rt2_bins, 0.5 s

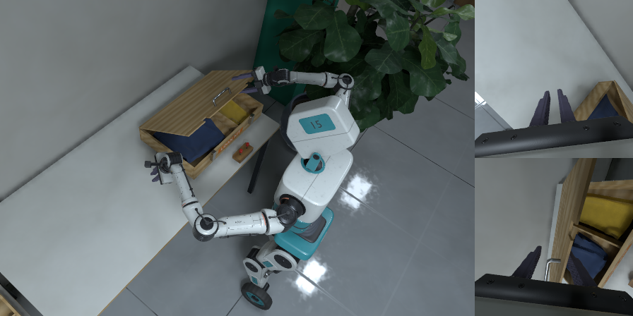R 617 -293 1142, 79 21 -58, -60 4 -80, 64. L 634 324 1021, 42 0 -91, 75 -57 34, 20. Base. Camera -17 987 2528, 22 -53 -82, -82 -55 13

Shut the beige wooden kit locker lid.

0 102 129 88 134 135 135 128 128 128 128 128 128 128 216 128 128 128
